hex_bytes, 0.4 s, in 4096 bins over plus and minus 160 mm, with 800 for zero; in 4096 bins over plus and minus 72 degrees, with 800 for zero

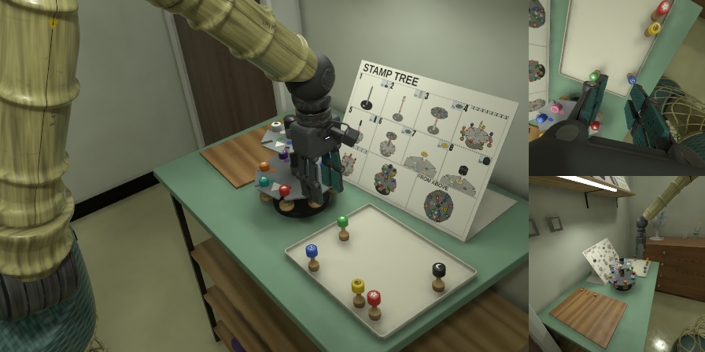R 23 589 855, 0 100 1, -79 0 -61, 40. Base. Camera 779, -8 54 84, 99 15 0

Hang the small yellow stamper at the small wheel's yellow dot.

C09990A1C800800800A44800800800
